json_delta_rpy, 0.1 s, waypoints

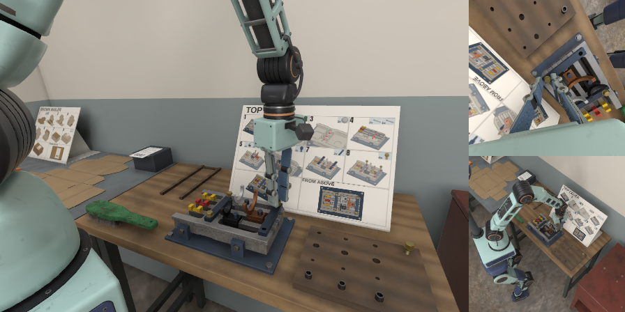R 470 -49 81, -1 0 -100, -99 15 1, 22. Base. Camera 53 -311 360, 68 64 -34, 67 -74 -6

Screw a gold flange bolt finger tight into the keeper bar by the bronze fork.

{"arm": {"position": {"x": -0.6, "y": -0.1, "z": 1.7}, "rotation": {"roll": 0.3, "pitch": 0.0, "yaw": 16.3}, "grip": 0.15}, "base": {"forward": 0.0, "left": -0.3, "turn_left": 0.0}}
